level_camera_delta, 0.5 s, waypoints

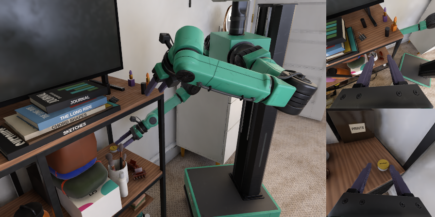R -252 681 990, -80 52 -29, -34 0 94, 55. L -32 247 658, -39 70 60, 84 0 54, 39. Camera 1219, -1 43 90, 100 2 0

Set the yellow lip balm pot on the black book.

R476516502501503499500 L500500500
